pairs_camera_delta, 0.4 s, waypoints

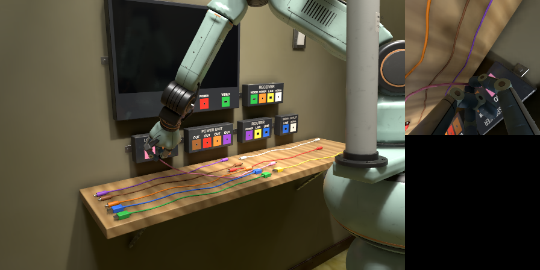R -144 74 981, -32 69 65, -46 -71 53, 14, tips 0 29 102, 7 -2 140, -9 -1 141. Base. Camera 1171, -1 -98 -22

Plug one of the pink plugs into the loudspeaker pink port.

position x=-5 y=+1 z=+8 grip=+8 thumb thumb_x=+0 thumb_y=+0 thumb_z=+0 index index_x=-21 index_y=-2 index_z=-14 middle middle_x=+21 middle_y=-4 middle_z=-14 | base forward=+0 left=+0 turn_left=+0.0
